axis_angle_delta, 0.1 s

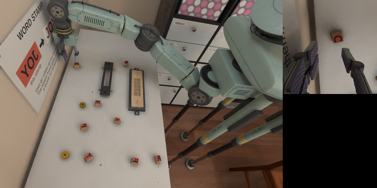R 869 -168 80, 1 0 -100, -100 1 -1, 44. Base. Camera 634 430 658, -16 -57 -80, -98 3 18

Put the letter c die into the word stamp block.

position: -0.3 -0.1 -0.2
base: 0.0 0.0 0.0
